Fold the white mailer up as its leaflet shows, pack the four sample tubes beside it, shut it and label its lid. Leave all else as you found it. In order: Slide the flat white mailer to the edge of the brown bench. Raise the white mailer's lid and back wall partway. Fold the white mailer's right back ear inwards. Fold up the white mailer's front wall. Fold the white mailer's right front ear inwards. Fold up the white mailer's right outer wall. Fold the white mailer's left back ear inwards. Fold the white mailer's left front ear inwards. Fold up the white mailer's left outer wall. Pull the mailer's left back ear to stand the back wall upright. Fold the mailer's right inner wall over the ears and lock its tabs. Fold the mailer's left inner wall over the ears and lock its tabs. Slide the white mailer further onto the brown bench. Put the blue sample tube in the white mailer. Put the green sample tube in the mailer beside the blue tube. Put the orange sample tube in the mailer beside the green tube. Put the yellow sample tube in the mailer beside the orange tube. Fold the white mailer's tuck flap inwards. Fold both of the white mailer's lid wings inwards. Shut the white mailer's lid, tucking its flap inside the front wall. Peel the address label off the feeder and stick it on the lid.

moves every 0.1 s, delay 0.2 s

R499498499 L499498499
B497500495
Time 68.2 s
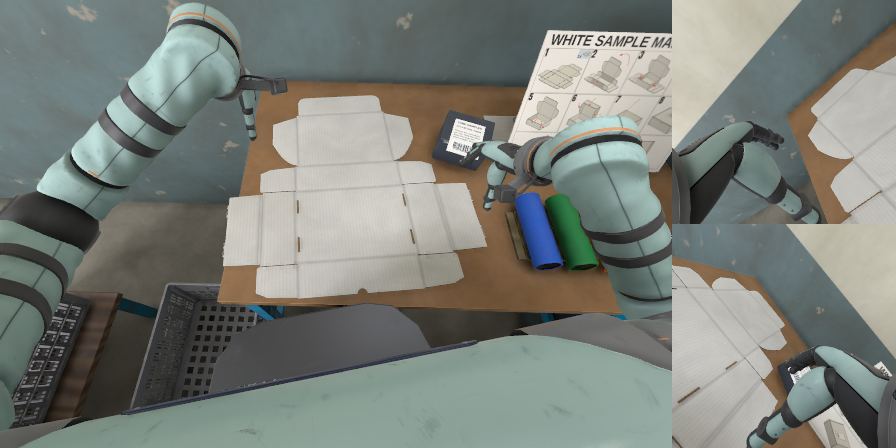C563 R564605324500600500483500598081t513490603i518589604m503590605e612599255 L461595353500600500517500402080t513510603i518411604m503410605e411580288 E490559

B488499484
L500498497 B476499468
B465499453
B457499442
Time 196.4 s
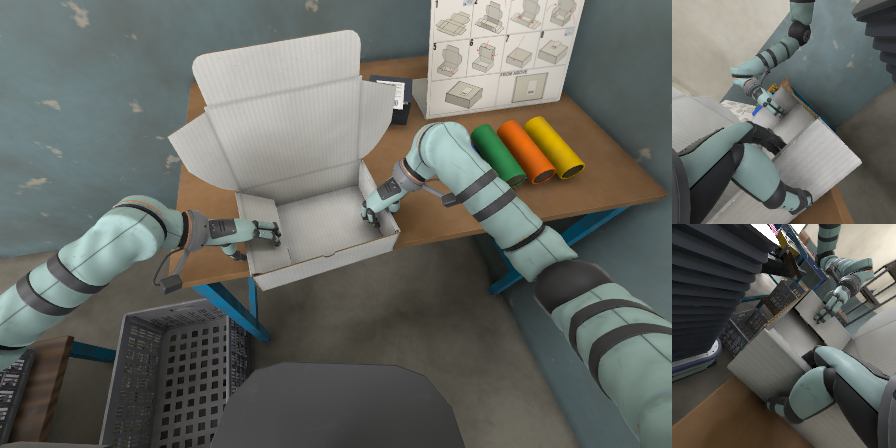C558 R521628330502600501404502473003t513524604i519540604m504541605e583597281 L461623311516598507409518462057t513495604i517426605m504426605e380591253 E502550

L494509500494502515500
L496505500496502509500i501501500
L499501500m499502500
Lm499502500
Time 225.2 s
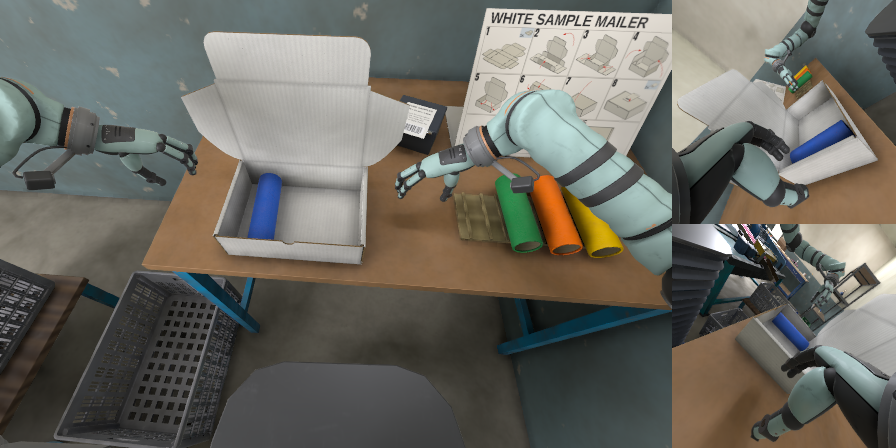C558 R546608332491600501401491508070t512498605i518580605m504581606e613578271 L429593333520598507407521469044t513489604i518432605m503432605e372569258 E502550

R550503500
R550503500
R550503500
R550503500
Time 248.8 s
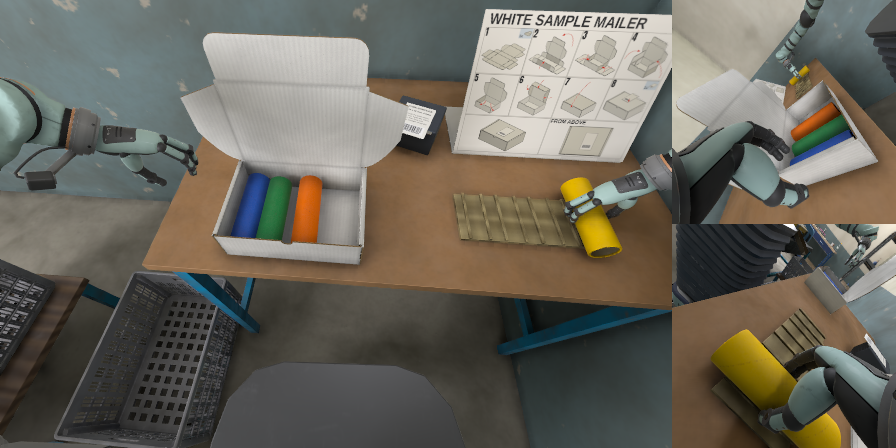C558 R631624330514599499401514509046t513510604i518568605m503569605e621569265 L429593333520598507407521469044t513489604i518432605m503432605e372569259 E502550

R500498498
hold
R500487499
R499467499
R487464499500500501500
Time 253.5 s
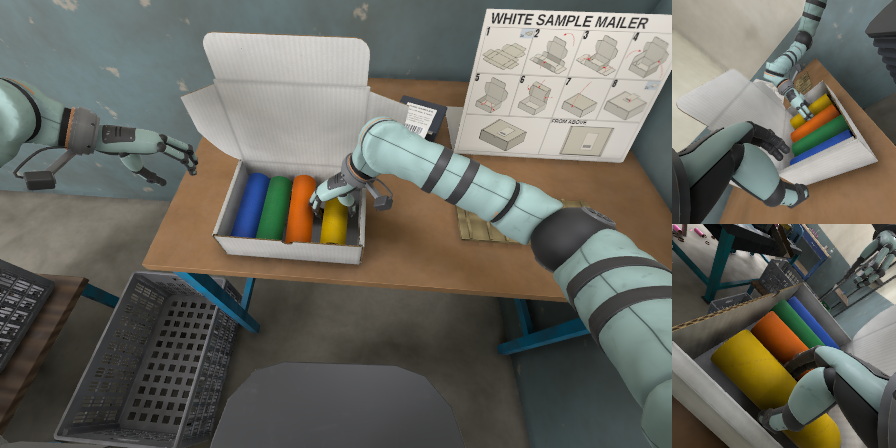C558 R499625333510599499401510509047t513509604i517568605m504569605e578583293 L429593333520598507407521469044t513489604i518432605m503432605e372569258 E502550

R501493499t500499500i500502500m500502500e498500500
R501475499t500499500i500503500m500503500e500491505
R501457498500501501500t500498500i500503500m500503500
R500452495500506506500t500495500i500506500m500506500
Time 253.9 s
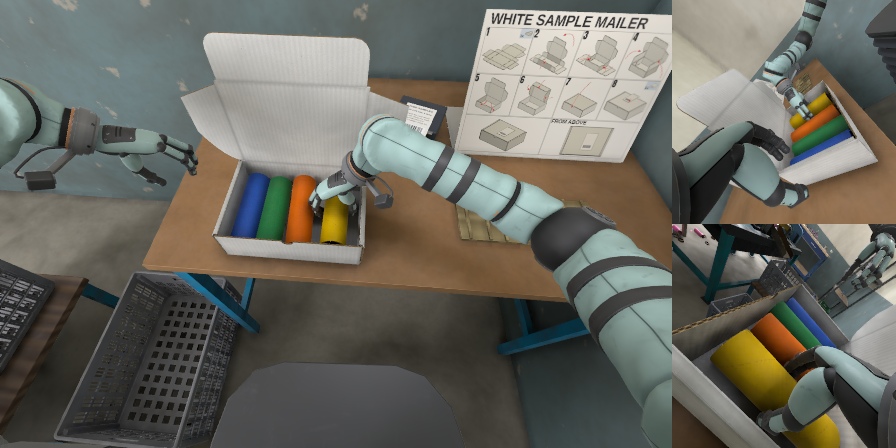C558 R499620333510599499401510509051t513507604i517570605m504571605e578581294 L429594333520598507407521469044t513489604i518432605m503432605e372569258 E502550

R500457493501510510500
R501474494501507507500
R501490497
Rm499500500
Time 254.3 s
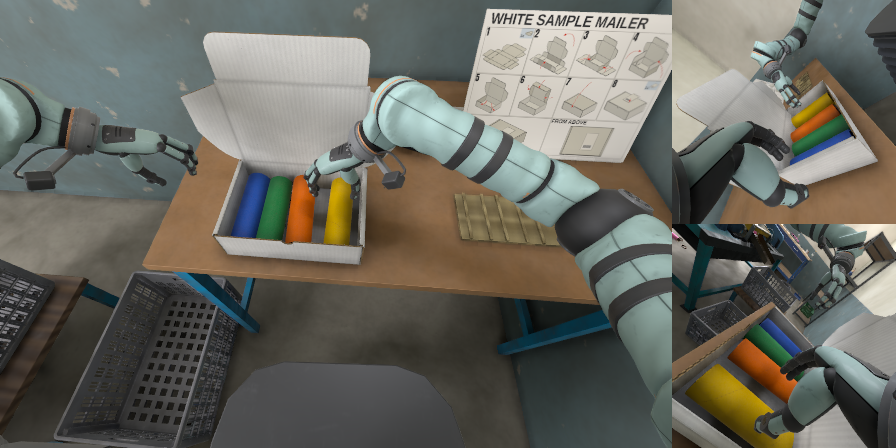C558 R498603331500600500402500519061t513502604i517576605m504576605e583576295 L429593333520598507407521469044t513489604i518432605m503432605e372569259 E502550

hold
hold
hold
R501478497501508503500t500506500i500494500m500494500 L510505497500506502500t500495500i500506500m500506500
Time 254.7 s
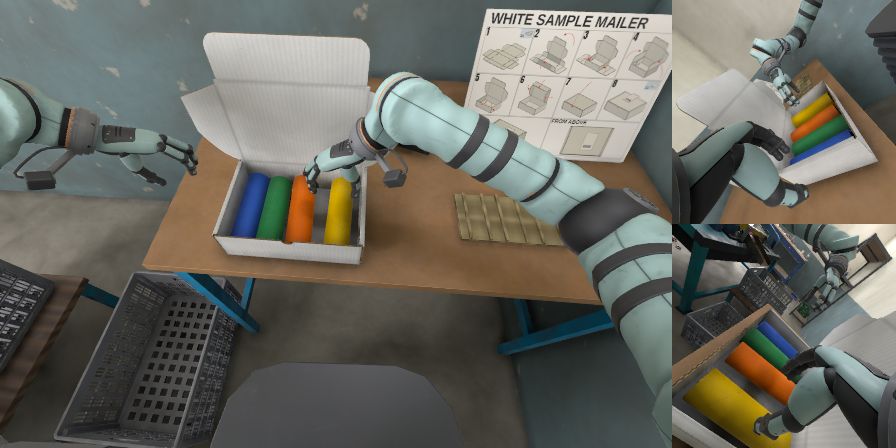C558 R498603331500600500402500519062t513502604i517576605m503576605e584575295 L429594333520598507407521469044t513489604i518432605m503432605e372569258 E502550

R499458496502515506500t500512500i500489500m500489500 L519513495499512505500t500489500i500511500m500511500
R496453498503519507500t500512500i500488500m500488500 L522515495499514506500t500496500i500503500m500501500
R492456502504522506500t500511500i500488500m500488500e498483507 L522515495499514506500t501487498i500508499m500503499
R489458504506524506500t500501500i500499500m500499500 L522516495499514505500t500499500i500503500m500504500
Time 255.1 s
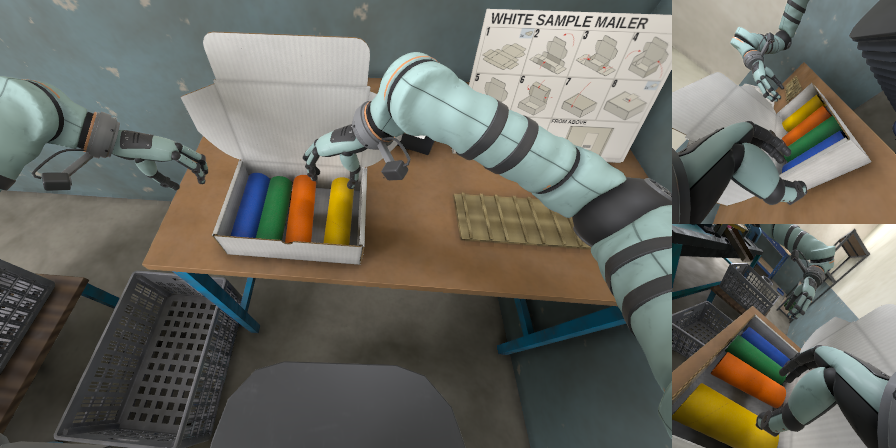C558 R497589331494600503408493538044t513511605i517567605m503567605e586569296 L435599332515599504403515482029t513482604i518440605m503440605e375571264 E502550

R488459505506524506500t500511498i500493499m500497499 L520516495499513505500t500497500i500504500m500505500
R488460506506524506500t500502500i500497500m500497500 L515519496499511504500t500500501m500504501
R487460506506525506500t500503500 L509522496500508503500t500492498i500505499m500502499
R487460506506525506500t500504500i500497500m500499500 L505519497t500500501i500501500m500501500
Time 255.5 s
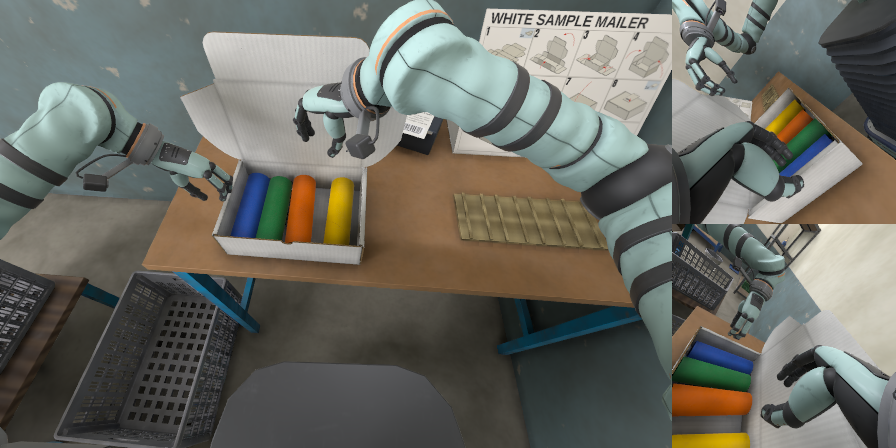C558 R491569335488598517432480570029t513519604i517559605m503561605e582559301 L444608330508600500400508503022t513478604i518443605m503443605e381575271 E502550

R487460506506525506500t501517496i500489497m500495498 L502514498t500495499i500503499m500503499
R486460506506525506500t500502500i500498500m500499500 L500511499500500500500t501489497i500507498m500505499
R487462508506525505500t500497501i500503501 L500509499t500502500i500498500m500500501
R489471520506525503500 L501505499i500497501
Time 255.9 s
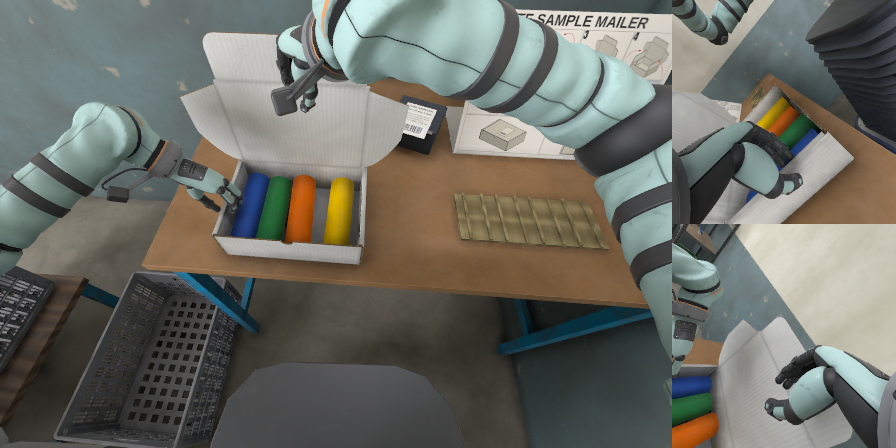C558 R484552339489595530464468588017t513527603i517554604m503558604e570544305 L444615329507600499400507505010t513470603i518449604m503446604e383579271 E502550

R489481533506525502500 Lt499509502i500495502m500497501
R490486539506525501500 Lt500504501
R491487537506523501500
R495492522505515501500
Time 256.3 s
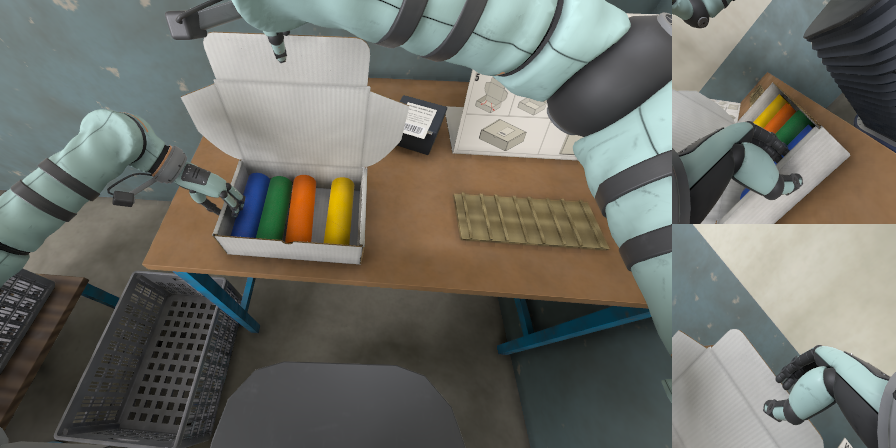C558 R480544354501592539500461592026t513520605i517559606m503559605e554533305 L444617329507600499400507505021t513478604i518444605m503444606e383580270 E502550

R499497506
hold
hold
hold
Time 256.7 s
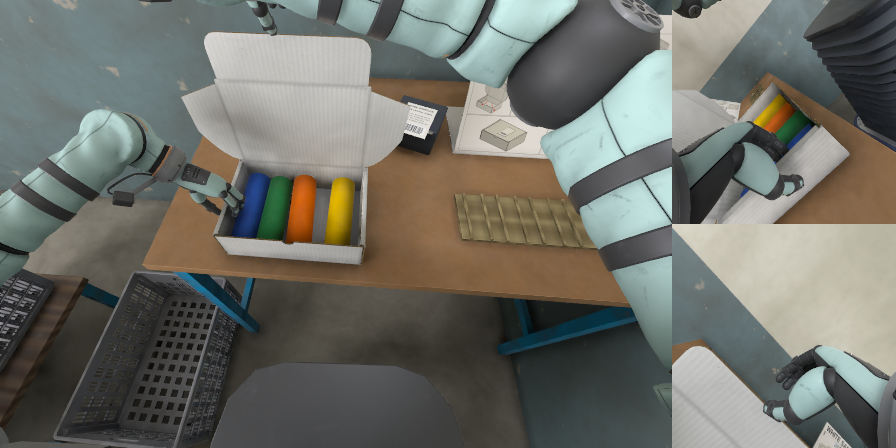C558 R479543357504590542508457590026t513520605i517559606m503559605e547531304 L444616329507600500400507505021t513478604i518444606m503444606e383580270 E502550

hold
R500500499
hold
hold
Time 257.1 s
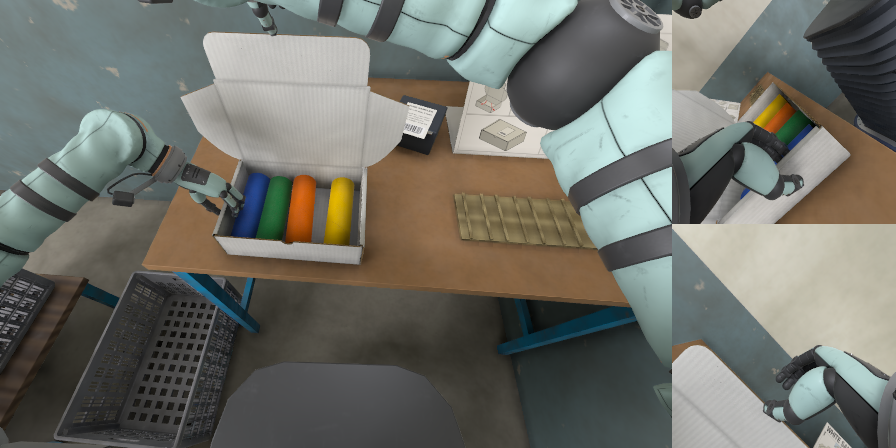C558 R479543358504590542508457590026t513520605i517559606m503559605e547532304 L444617329507600499400507505021t513478604i518444606m503444606e383580270 E502550

L501498499
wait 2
R501510498t500506500i500494500m500495500 Lt500494500i500506500m500506500
R501521498
R502524499i500493500m500495500 L501499500i500506500m500506500
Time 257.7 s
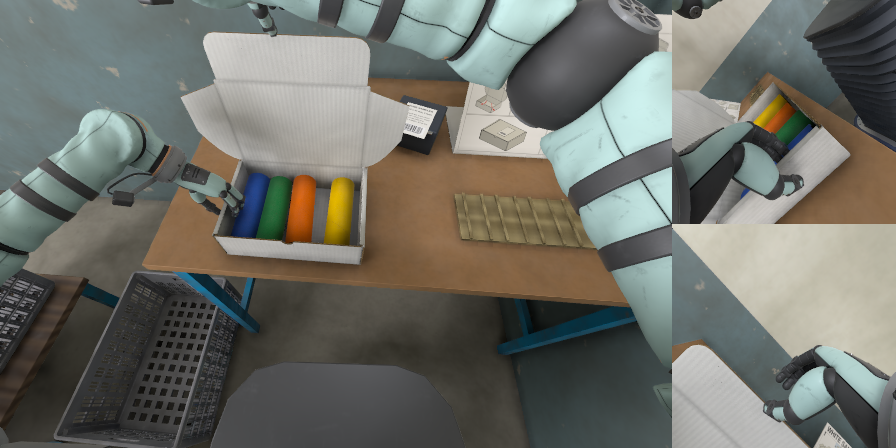C558 R479544358504590542508457590026t513520605i517559606m503559605e547533305 L444616329507600500400507505021t513478604i518444606m503444606e383580270 E502550

R502523499t500505500i500493500m500495500 Lt500495500i500506500m500506500
R502513498t500504500i500493500m500495500 Lt500496500i500506500m500506500
R501503498501500500500t500505500i500493499m500495500 Lt500496500i500507499m500501499
Rt500505500i500493499m500495500 L500500499t500495498i500505498m500503498
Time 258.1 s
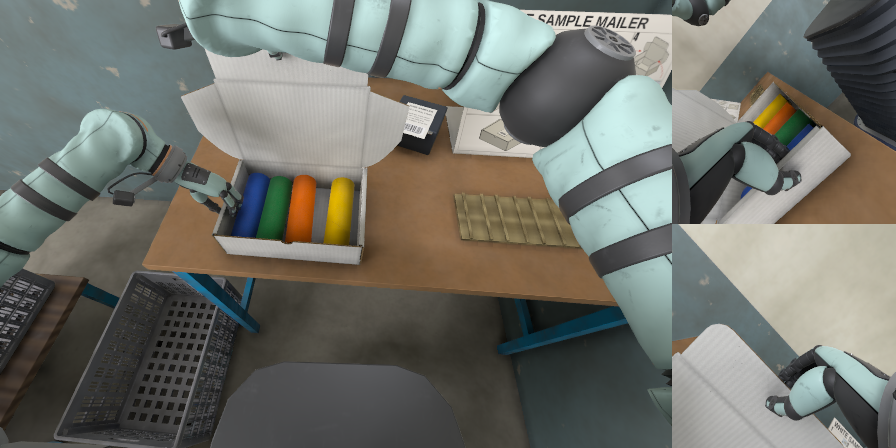C558 R479555358504591542508458590012t513527605i517551606m503552605e549538305 L444617330507600499400507505008t513472605i518451606m503451606e383580270 E502550

R501498498502500500500t500505500i500494500m500495500 L500502499t502483493i499511495m501506496
Rt499500500i501500500m500495500 L500504499t503474487i498517491m501510495
R501499499503500499500t500500499m500495500 L501504499t504472486i498519490m501511495
R501500497508501499500t501513496i499492497m500498499 L501504499
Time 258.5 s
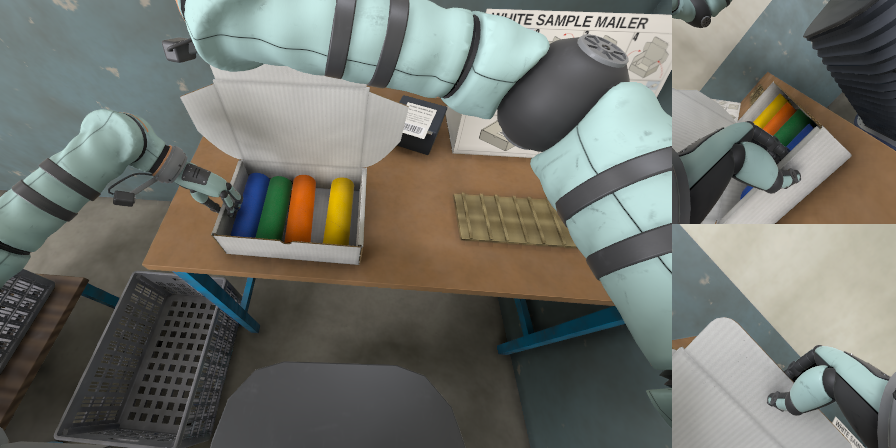C558 R479555358504589544508455589003t513530605i518545606m503546605e549539305 L444617330507600500400507505004t513469604i519453605m504452605e383580271 E502550

R501501494514500499500t502524490i498485493m501495496 L501503498500501500500t503474487i497518491m500510496
R500501493517500499500t504531485i498479490m501493495
R500501493517500498500
R500501493517500498500i496482491
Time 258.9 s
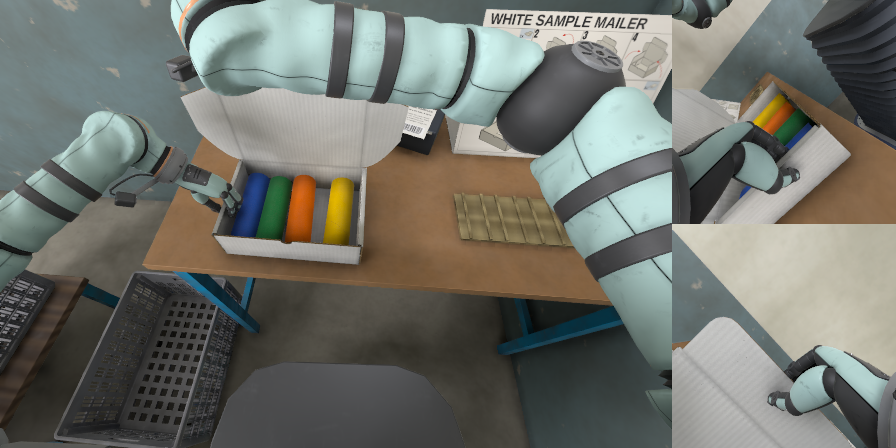C558 R479555356505580560507440580000t513532605i520543605m504543604e549541306 L444617330507600500400507505003t512469604i517454605m504453605e383580271 E502550

R500502493518500499500
R500502492519500499500
R501502492518500498500e498507499
R501503493517500498500e497506499
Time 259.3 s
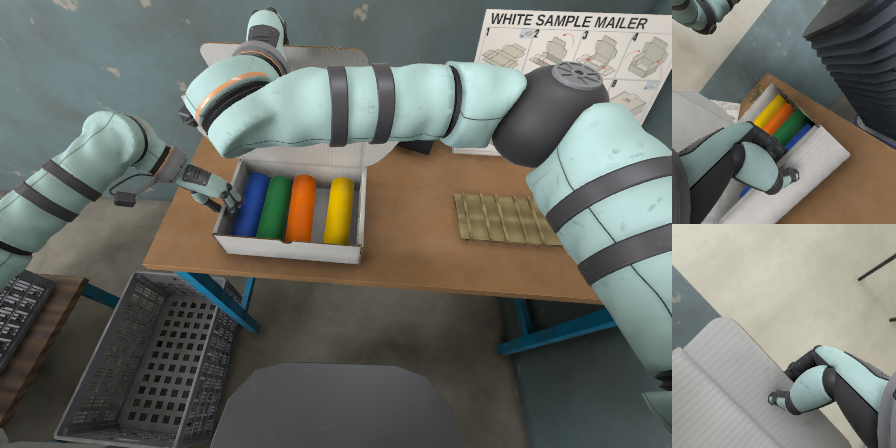C558 R478556354507562578506422562000t513531605i518543605m504543604e549546306 L444617330507600500400507506003t512469604i517454605m504453605e384580271 E502550

R501504493517500498500e497508499
R501504493517500499500
R501505494517500499500
R501509494518500498500e497522497
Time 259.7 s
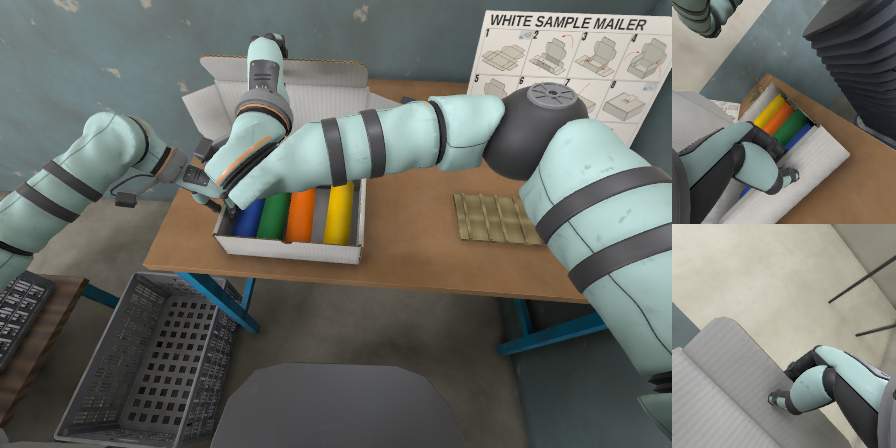C558 R478558351508545589504411545000t513532605i518543605m504543604e548551306 L444618330507600500400507505003t512469604i517454605m504453605e384581271 E502550

R501514495519500498500e497528496
R501519497519500498500e496528494
R501523500519500498500e494528493
R501525504517500498500t503525487i498479489m500491495e493527492
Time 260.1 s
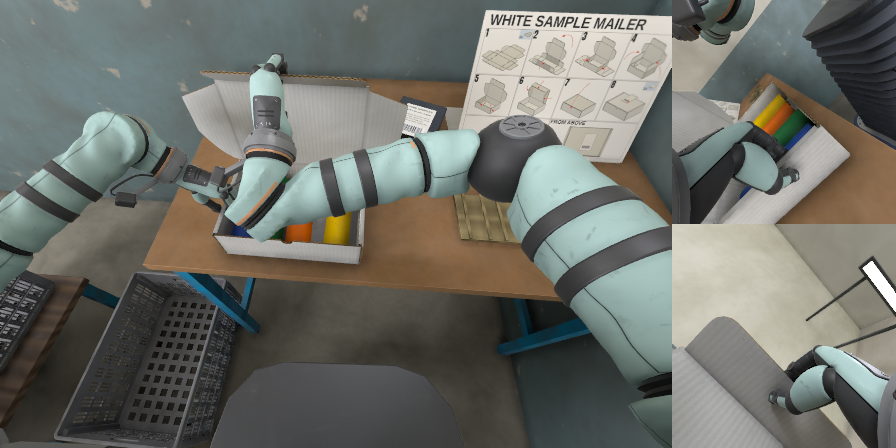C558 R478561349509521597502402520000t513534604i518544605m504545605e547561304 L444617330507600500400507505003t512469604i517454605m504453605e384580271 E502550

R502527507514500498500e493526491
R502525511510500499500e493522491
R502522512505500499500e494519491
R502514508502500500500 Lt505474487
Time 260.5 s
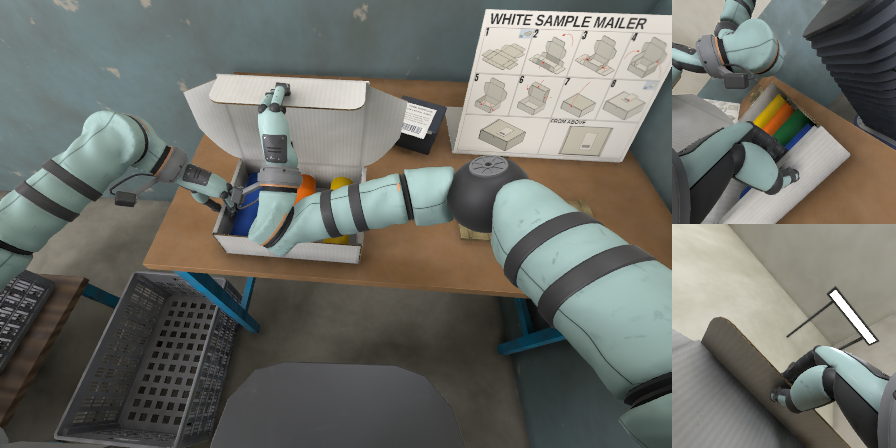C558 R478572352509494599500400494000t513534604i517544606m503545604e544572300 L444617330507600500400507505003t512469604i517454605m504453605e384581271 E502550

R502508503499500500500t503526486i499479489m501490495
hold
hold
R499496487488500501500t502519490i499482492m501491496 L500501500t504480491i500514494m500507497
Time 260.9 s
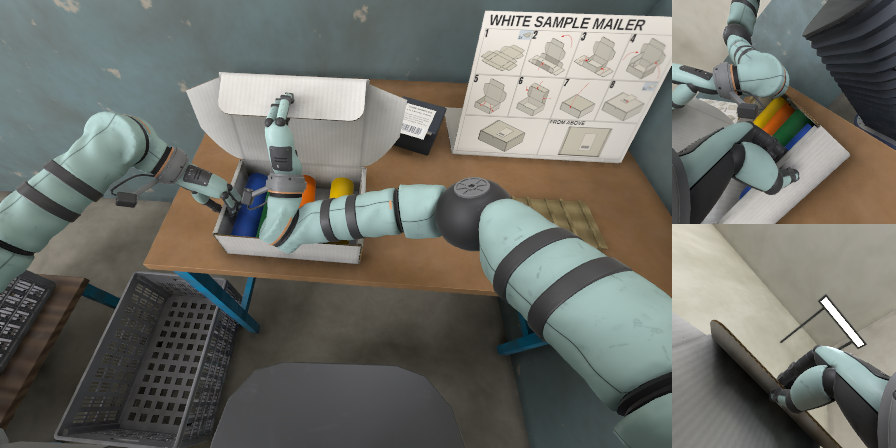C558 R478574354509490599499400490000t513536604i517547606m503548605e543575299 L444618331507600500400507505003t512469604i517454605m504453605e384581272 E502550

R497486474480500502500t501507498i500494498m500497499 L500499500t501493498i500505498m500503499
R498479477476500502500t500499500i500501500m499500500 L500498500t500501500i499500500m500499500
R499476487475500502500t500498500m499502500e505489505 L499495500t499501500i499499500
R499474492477500502500i499502500m500503500e502488505 L499488500t499501500i499498500m500498500
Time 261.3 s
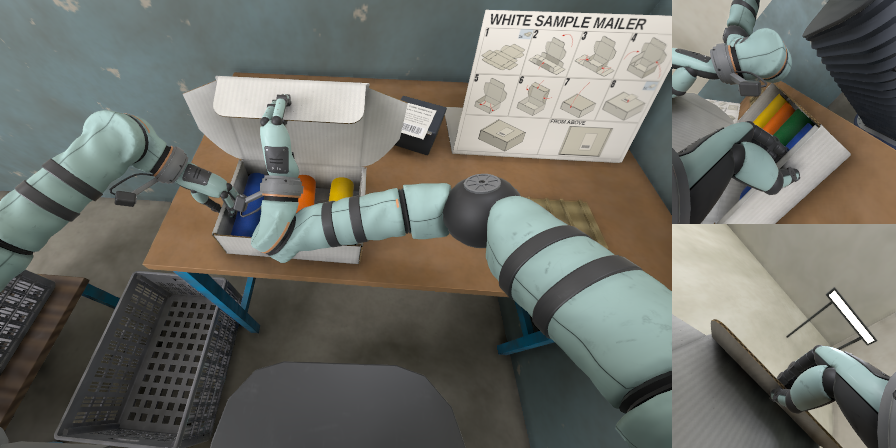C558 R477571346509508599501400508000t513535604i518547606m504547605e547573300 L444617330507600500400507506005t513470604i518453605m504452605e383580271 E502550

R500473493478500502500t500498500i499502500m500503500e499491503 L501481499t500502500i500498500m500498500
R502474490478498501500t500494500i500507499m500506500 L502478498t500505500i499494500m500494500
R503477487479495501500t500488500i500511499m500511500 L500478499t500512500i500488500m500489500
R504480485479492500500t500483500i501515499m500513500 L494477502500501495500t500516500i500484500m500485500
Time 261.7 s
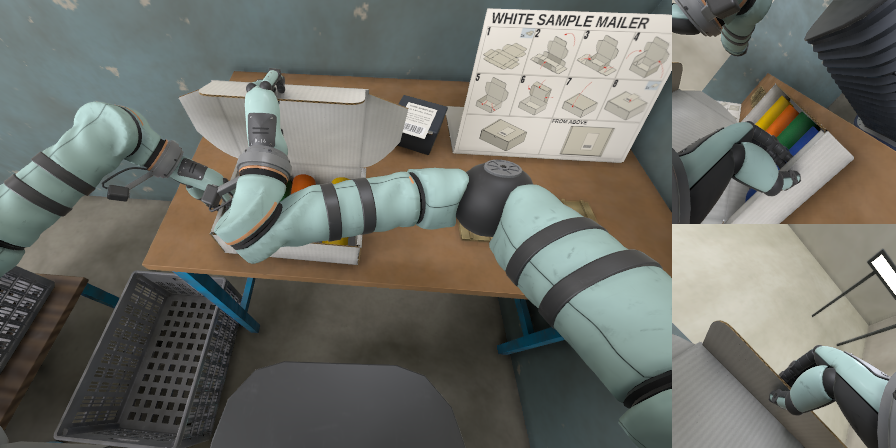C558 R477561342508543590503410543005t513533604i517549606m503551605e548569301 L444612330507600500400507506010t512473604i517450605m504449605e383576271 E502550

R504482484478490500500t500481501i501516500m500514501e499500500 L489475506499502490500t500518500i501482500m500484500
R503483484477490500500t500480501i500517500m500516501e494502498 L485474508499502489500t500518500i501482500m500482500
R504485485478489499500t500480500i500517500m500518500e491505496 L484474508499502489500t500518500i501482500m500482500
R509495490482486497500t500483500i500516500m501518499e509500502 L485474507499502489500m500485500
